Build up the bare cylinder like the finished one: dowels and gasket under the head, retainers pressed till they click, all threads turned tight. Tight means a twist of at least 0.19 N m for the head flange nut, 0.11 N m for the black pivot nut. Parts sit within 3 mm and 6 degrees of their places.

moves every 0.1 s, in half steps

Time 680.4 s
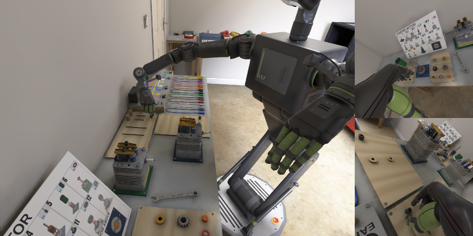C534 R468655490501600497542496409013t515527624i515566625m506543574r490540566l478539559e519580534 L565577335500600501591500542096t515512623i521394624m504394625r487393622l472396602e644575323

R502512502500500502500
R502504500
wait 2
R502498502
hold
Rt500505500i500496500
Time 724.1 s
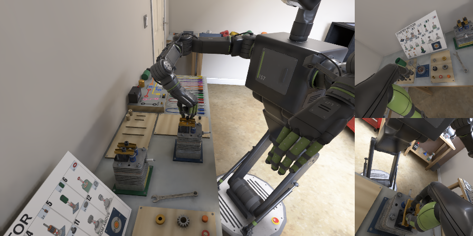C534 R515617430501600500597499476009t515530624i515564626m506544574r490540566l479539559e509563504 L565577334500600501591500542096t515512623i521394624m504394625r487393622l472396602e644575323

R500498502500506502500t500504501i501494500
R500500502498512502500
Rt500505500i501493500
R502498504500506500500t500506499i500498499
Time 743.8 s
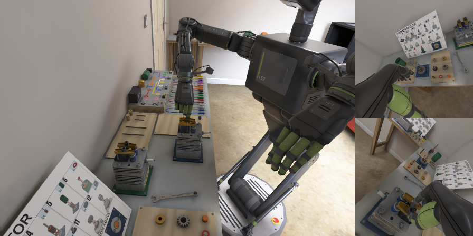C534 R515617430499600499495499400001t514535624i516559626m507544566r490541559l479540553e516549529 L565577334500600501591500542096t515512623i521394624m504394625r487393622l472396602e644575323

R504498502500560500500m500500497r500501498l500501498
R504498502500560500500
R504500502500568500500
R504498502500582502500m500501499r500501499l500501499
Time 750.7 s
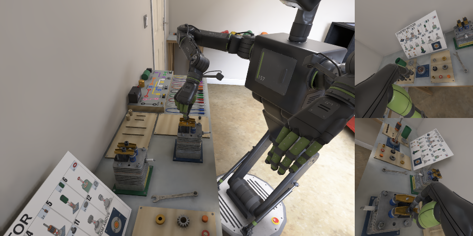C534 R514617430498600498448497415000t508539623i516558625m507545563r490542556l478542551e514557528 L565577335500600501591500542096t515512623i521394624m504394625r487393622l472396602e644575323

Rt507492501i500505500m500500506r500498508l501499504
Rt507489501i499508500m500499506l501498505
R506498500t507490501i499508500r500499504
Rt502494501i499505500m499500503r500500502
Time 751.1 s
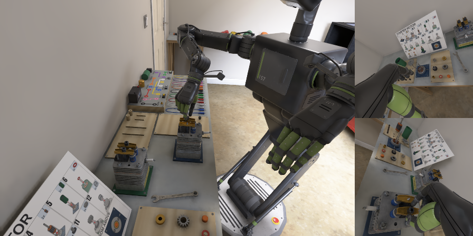C534 R516617430498600498448497415013t515528624i515566625m507544569r490540564l478540556e514557528 L566577334500600501591500542096t515512623i521394624m504394625r487393622l472396602e644575323

Rt500498500i499501500r500500502l500500502
Rt499500500i500499500m500500502
Rm500500502r500500502l500500502
Rm500500502
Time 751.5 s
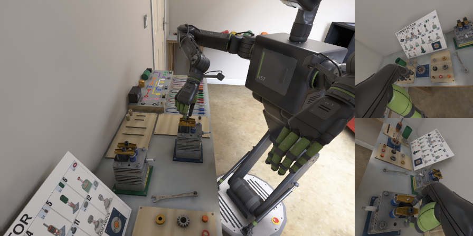C534 R515617430498600498448497415014t515527624i515567625m506544572r490540566l478540558e514557528 L565577334500600501591500542096t515512623i521394624m504394625r487393622l472396602e644575323

R502488502m500500502
R502474502l501499501
R502464508500496500500m500500502
R507462520500490500500
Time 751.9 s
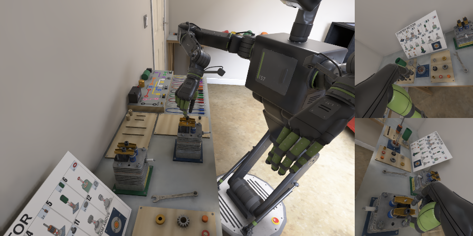C534 R515612431498600498450497413014t515527624i515567625m506544574r490540566l479539559e515555529 L565577334500600501591500542096t515512623i521394624m504394625r487393622l472396602e644575323

R515480540500476500500
R524514565500458498500
R529538583500446498500
R531546589500442500500
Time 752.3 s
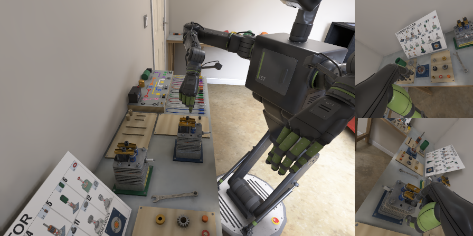C534 R520616445499600498480498402014t515527624i515566625m506544574r490540566l479539559e522557544 L565577335500600501591500542096t515512623i521394624m504394625r487393622l472396602e644575323

R533544587498442500500
R533544585498442500500
R531544583500442500500
R531546585500440500500
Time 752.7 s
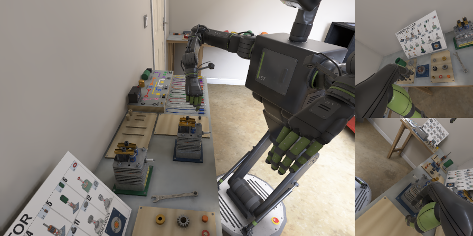C534 R527626464500600497522497403014t515527624i515566625m506544574r490540566l479539559e535563559 L565577335500600501591500542096t515512623i521394624m504394625r487393622l472396602e644575323

R531544587500440500500
R531544585500440500500
R533546585500442500500
R531548581500444500500
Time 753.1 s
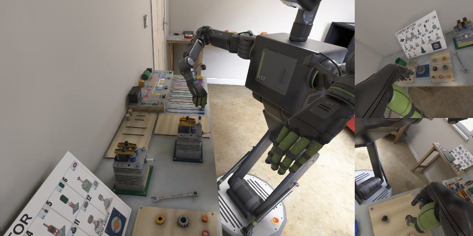C534 R534636482501600497561497421013t515527624i515566625m506544574r490540566l479539559e543565566 L565577335500600501591500542096t515512623i521394624m504394625r487393622l472396602e644575323

R524552563500456500500
R513558534502474502500
R504554512502490502500e478502487
R500542504
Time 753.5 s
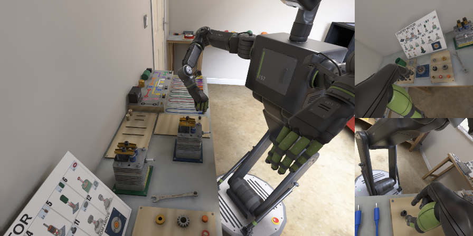C534 R536648489501600498573497432013t515527624i515566625m506544574r490540566l479539559e543567565 L565577335500600501591500542096t515512623i521394624m504394625r487393622l472396602e644575323

R500524500
R502510500
hold
hold
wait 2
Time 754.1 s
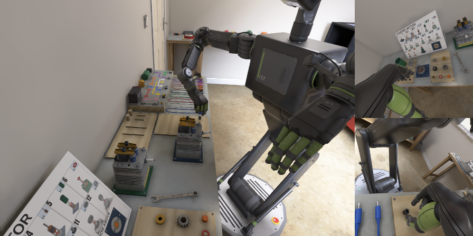C534 R536650489501600498573498432013t515527624i515566625m506544574r490540566l479539559e541567564 L565577335500600501591500542096t515512623i521394624m504394625r487393622l472396602e644575323

hold
R502498500
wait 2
R502506500500498498500
R502516500500496498500
R502520500500496500500
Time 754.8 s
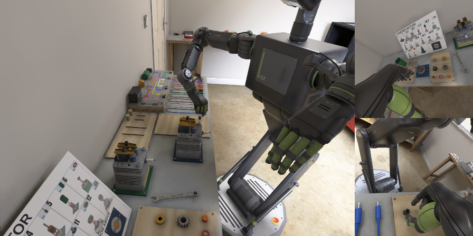C534 R536652489502600498574497433013t515527624i515566625m506544574r490540566l479539559e540567563 L565577335500600501591500542096t515512623i521394624m504394625r487393622l472396602e644575323

R502518500
R502516500
R502514502
R502508502
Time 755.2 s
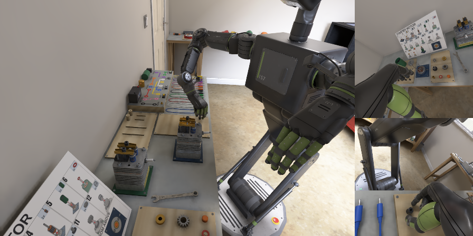C534 R536656489502600498575497434013t515527624i515566625m506544574r490540566l479539559e538568562 L565577335500600501591500542096t515512623i521394624m504394625r487393622l472396602e644575323

hold
hold
Rt500504500i500496500
hold
Rt500504500i500496500
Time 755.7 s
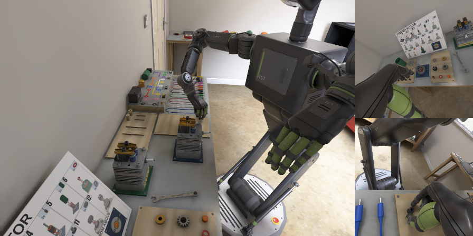C534 R536657489502600498575497434009t515530624i515563625m506544574r490540566l479539559e538569561 L565577335500600501591500542096t515512623i521394624m504394625r487393622l472396602e644575323

Rt500504500i500496500
Rt500504500i500496500
Rt500504500i500496500
Rt500504500i501495500
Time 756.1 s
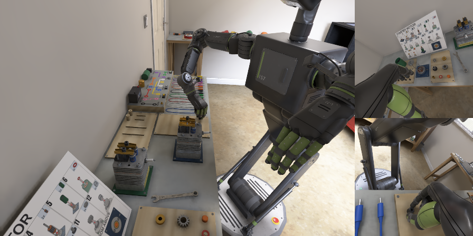C534 R536657489502600498575497434004t515533625i515560626m506544574r490540566l479539559e538569561 L565577335500600501591500542096t515512623i521394624m504394625r487393622l472396602e644575323

Rt500502499i500497499r500500499
Rt501507498i501493498m500499497r500500497l500500498
Rt501510496i501491496m500500497
Rt501510497m500500497r500500497l501500497
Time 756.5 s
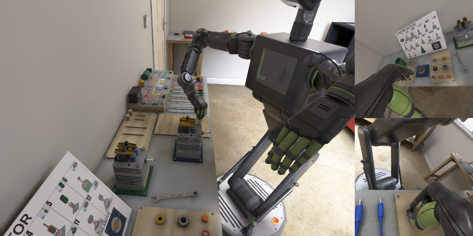C534 R536657489502600498575497434002t515534624i516559625m506544572r490540564l479539558e538569561 L565577335500600501591500542096t515512623i521394624m504394625r487393622l472396602e644575323

Rt501510497i502490497m500500497r500500497
Rm500500497r500500497l501501497
Rm500500497r500500497
Rm500500497r500500497l500500498
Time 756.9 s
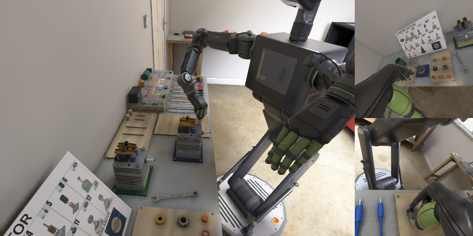C534 R536657489502600498575497434002t515534624i516558625m506544568r490540561l479540554e538569561 L565577335500600501591500542096t515512623i521394624m504394625r487393622l472396602e644575323

Rm500500497r500501497l500500498
R502492500
R502486500m500500497r500501498l500501498
R500484500
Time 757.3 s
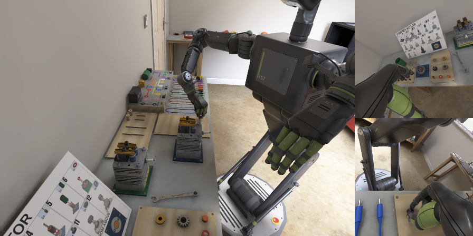C534 R536655489502600498575497434002t515534624i516558625m507544565r490541558l479540552e539568562 L565577335500600501591500542096t515512623i521394624m504394625r487393622l472396602e644575323

R500482502
R502478502m500501498r500501499l500501499
R502478500
R502486500
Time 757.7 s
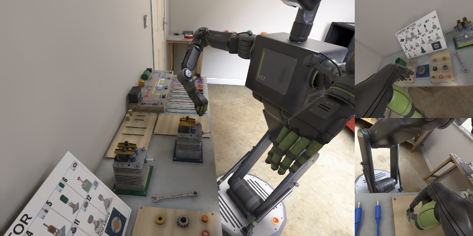C534 R536651489502600498575497434003t515534624i516558625m507545563r490541557l478541551e540567563 L565577335500600501591500542096t515512623i521394624m504394625r487393622l472396602e644575323

Rr499501499
hold
hold
R500484500
R500466496500498498500
